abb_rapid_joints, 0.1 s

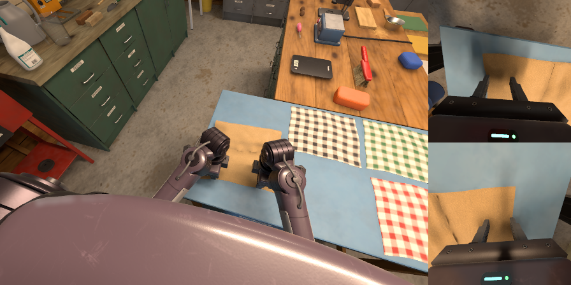R joints -8 1 -22 114 -7 -107 -64, 373 -87 896, 0 0 -100, -100 -5 0, 45. L joints -9 3 -24 116 -4 -106 -58, 362 83 895, 0 0 -100, 100 6 0, 45. Torso joints 822. Base. Camera 119 18 1518, 50 14 -86, 27 -96 0
T_ROB_R: MoveAbsJ [-7.5,1.0,-22.0,113.8,-6.8,-106.7,-64.3], vmax, fine, tool0;
T_ROB_R: g_MoveTo 45.0;
T_ROB_L: MoveAbsJ [-9.0,2.9,-24.3,115.5,-4.2,-106.0,-58.3], vmax, fine, tool0;
T_ROB_L: g_MoveTo 45.0;
Set_torso [822.2];
Set_base [0.0,0.0,0.0];

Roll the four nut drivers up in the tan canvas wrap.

T_ROB_R: MoveAbsJ [-7.7,1.1,-22.0,113.5,-6.8,-106.3,-64.3], vmax, fine, tool0;
T_ROB_L: MoveAbsJ [-9.2,2.9,-24.2,115.5,-4.3,-105.7,-58.4], vmax, fine, tool0;
